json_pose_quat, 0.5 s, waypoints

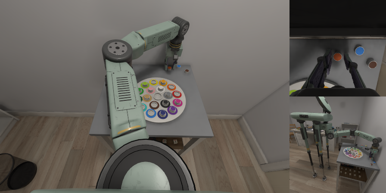R 852 -152 830, 8 0 -100, -1 -100 0, 36. Base. Head 1 53. Camera 230 1 1324, 60 1 -80, 2 -100 0
{"arm": {"position": [0.852, -0.152, 0.830], "rotation": [0.001, 0.999, -0.003, 0.040], "gripper": 0.036}, "base": [0.000, 0.000, 0.000], "head": [0.016, 0.925]}

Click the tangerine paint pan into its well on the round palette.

{"arm": {"position": [0.852, -0.152, 0.826], "gripper": 0.000}, "head": [0.014, 0.924]}
